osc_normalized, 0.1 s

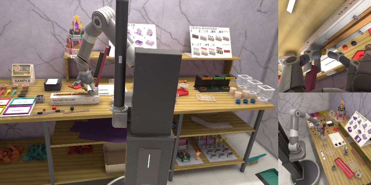R 469 387 89, 33 -6 -94, 57 81 15, 17, tips 0 -21 158, 30 124 158, 0 19 161, -30 122 160. Base. Camera -1008 149 739, 91 -8 -40, -6 -100 7

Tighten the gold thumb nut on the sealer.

[-0.002, 0.002, -0.001, 0.000, -0.002, 0.005, 0.82, 0.000, 0.012, 0.000, 0.000, 0.000, 0.000, 0.000, -0.014, -0.003, 0.000, 0.000, 0.000, 0.000, 0.000, 0.000]
